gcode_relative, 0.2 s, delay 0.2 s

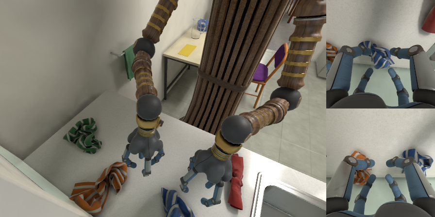R 763 15 1050, 26 3 -97, 58 79 18, 52, tips 0 -37 178, 35 0 178, 0 35 178, -35 0 177. L 706 237 1052, 39 -5 -92, -74 58 -34, 79, tips 0 49 179, 49 0 179, 0 -49 179, -49 0 179. Camera 936 250 1701, -53 -40 -75, -61 79 0

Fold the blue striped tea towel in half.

T1 G91 G1 X-1.3 Y18.8 Z-6.4 A0.0 B0.0 C0.0 S45.2
T1 M100 (thumb) 0.0 -2.5 0.9
T1 M100 (index) 4.7 0.0 1.7
T1 M100 (middle) 0.0 3.9 1.7
T1 M100 (ring) -4.2 0.0 1.7
T2 G91 G1 X-14.7 Y18.0 Z7.7 A-3.9 B-0.5 C0.0 S79.3
